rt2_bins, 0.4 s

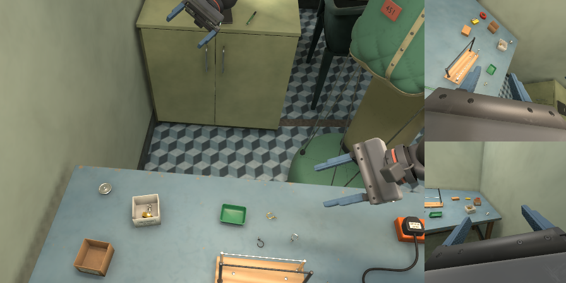R 693 -327 286, 92 39 -7, 39 -82 42, 110. L 722 295 313, 62 -48 -62, -35 -88 33, 61. Camera 1095 476 904, -32 -52 -79, -85 52 0

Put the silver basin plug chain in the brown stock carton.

0 128 128 128 128 128 128 0 160 97 118 144 171 130 153
